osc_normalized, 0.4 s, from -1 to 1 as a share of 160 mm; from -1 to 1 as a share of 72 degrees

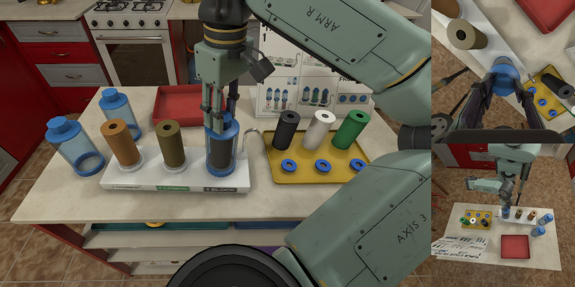R 543 73 207, 0 0 -100, 86 -50 0, 40. Base. Head 13 48. Camera 233 17 473, 65 15 -74, 22 -98 0

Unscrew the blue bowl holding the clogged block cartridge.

[0.000, 0.000, -0.003, 0.000, 0.000, 0.006, 0.08, 0.000, 0.000, 0.000, 0.000, 0.000]
